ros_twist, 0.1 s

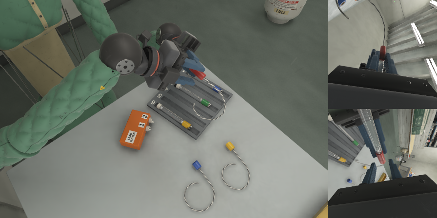R 836 197 235, 40 70 -59, 11 60 79, 36. L 811 224 215, 88 -37 28, 8 72 69, 17. Camera 1091 -119 746, -39 32 -86, 68 73 -4

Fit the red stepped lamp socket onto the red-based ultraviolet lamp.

right_twist: {linear: {x: -0.083, y: -0.127, z: 0.075}, angular: {x: 0.00, y: 0.00, z: 0.00}}
right_gripper: {position: 0.036}
left_twist: {linear: {x: 0.000, y: -0.003, z: -0.003}, angular: {x: 0.17, y: 0.04, z: 0.00}}
left_gripper: {position: 0.000}
